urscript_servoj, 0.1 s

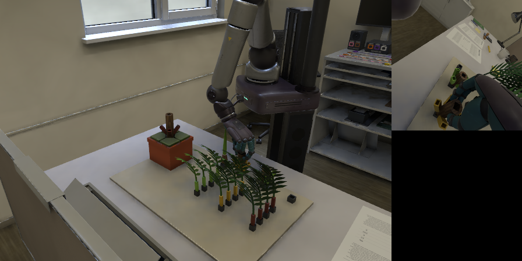R joints -53 45 -19 129 -92 -50 11, 221 252 103, 0 0 -100, -55 83 0, 22, tips 15 26 124, 24 63 126, 6 64 125, -10 40 60, -21 40 54. Torso joints 723. Base. Camera 575 1139 673, -18 -88 -45, -98 21 -1
servoj([-0.9277, 0.7807, -0.3401, 2.2585, -1.5988, -0.8809, 0.1954])
rq_move(195)
set_thumb([0.015, 0.026, 0.124])
set_index([0.024, 0.063, 0.126])
set_middle([0.006, 0.064, 0.125])
set_ring([-0.010, 0.040, 0.060])
set_little([-0.021, 0.040, 0.054])
set_torso([0.723])
set_base([0.000, 0.000, 0.0000])

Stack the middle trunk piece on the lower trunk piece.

servoj([-0.9294, 0.7724, -0.3426, 2.2611, -1.6051, -0.8808, 0.2022])
rq_move(235)
set_thumb([0.017, 0.041, 0.121])
set_index([0.023, 0.055, 0.123])
set_middle([0.006, 0.059, 0.123])
set_ring([-0.010, 0.041, 0.057])
set_little([-0.021, 0.040, 0.053])
set_base([0.000, 0.000, -0.0001])
